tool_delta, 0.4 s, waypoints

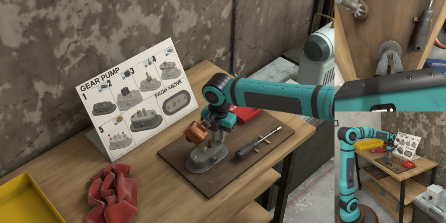R 102 1112 1029, 1 100 0, 85 -1 -53, 16. Camera 1190, -5 69 73, 100 7 0

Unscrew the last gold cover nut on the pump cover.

R500500499500500624500
